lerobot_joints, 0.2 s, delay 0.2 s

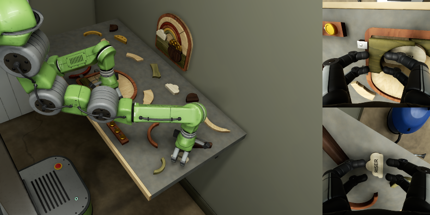R joints 36 14 55 25 142 114 -104, 499 -503 17, 0 0 -100, -86 -50 0, 40, tips 18 -28 130, 18 28 131, -18 28 130, -18 -28 130. L joints -39 7 16 94 130 144 77, 400 -103 33, 1 -16 -99, -4 99 -16, 29, tips 18 24 130, 18 -21 130, -18 -22 130, -18 23 131. Torso joints 755. Base. Camera -46 -928 984, 47 51 -72, 80 -59 10
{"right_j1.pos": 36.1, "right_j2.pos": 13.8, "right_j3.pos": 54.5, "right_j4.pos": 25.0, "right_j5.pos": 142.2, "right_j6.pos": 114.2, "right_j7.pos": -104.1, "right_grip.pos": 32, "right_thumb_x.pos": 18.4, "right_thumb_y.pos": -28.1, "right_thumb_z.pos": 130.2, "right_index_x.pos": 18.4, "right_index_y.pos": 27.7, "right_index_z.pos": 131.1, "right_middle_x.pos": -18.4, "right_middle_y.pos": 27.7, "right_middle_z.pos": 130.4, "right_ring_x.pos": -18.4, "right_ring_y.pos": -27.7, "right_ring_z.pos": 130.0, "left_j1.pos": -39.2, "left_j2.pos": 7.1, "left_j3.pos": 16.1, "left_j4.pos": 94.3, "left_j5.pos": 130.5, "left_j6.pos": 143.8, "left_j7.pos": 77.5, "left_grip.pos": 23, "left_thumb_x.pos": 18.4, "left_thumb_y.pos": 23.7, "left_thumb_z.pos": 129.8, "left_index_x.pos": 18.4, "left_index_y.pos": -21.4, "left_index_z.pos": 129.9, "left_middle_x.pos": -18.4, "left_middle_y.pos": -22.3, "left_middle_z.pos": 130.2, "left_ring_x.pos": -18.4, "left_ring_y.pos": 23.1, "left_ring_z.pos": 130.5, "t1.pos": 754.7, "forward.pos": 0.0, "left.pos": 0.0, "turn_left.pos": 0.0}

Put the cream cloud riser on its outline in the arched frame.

{"right_j1.pos": 35.9, "right_j2.pos": 13.8, "right_j3.pos": 52.9, "right_j4.pos": 25.4, "right_j5.pos": 143.2, "right_j6.pos": 112.4, "right_j7.pos": -103.0, "right_grip.pos": 31, "right_thumb_x.pos": 18.4, "right_thumb_y.pos": -28.5, "right_thumb_z.pos": 130.0, "right_index_x.pos": 18.4, "right_index_y.pos": 27.6, "right_index_z.pos": 131.2, "right_middle_x.pos": -18.4, "right_middle_y.pos": 28.3, "right_middle_z.pos": 130.3, "right_ring_x.pos": -18.4, "right_ring_y.pos": -27.5, "right_ring_z.pos": 130.0, "left_j1.pos": -39.3, "left_j2.pos": 7.1, "left_j3.pos": 15.1, "left_j4.pos": 94.4, "left_j5.pos": 131.8, "left_j6.pos": 142.0, "left_j7.pos": 78.8, "left_grip.pos": 12, "left_thumb_x.pos": 18.4, "left_thumb_y.pos": 20.1, "left_thumb_z.pos": 128.2, "left_index_x.pos": 18.4, "left_index_y.pos": -12.6, "left_index_z.pos": 126.0, "left_middle_x.pos": -18.4, "left_middle_y.pos": -12.6, "left_middle_z.pos": 126.4, "left_ring_x.pos": -18.4, "left_ring_y.pos": 11.6, "left_ring_z.pos": 125.3, "t1.pos": 754.7, "forward.pos": 0.1, "left.pos": -0.1, "turn_left.pos": 0.0}
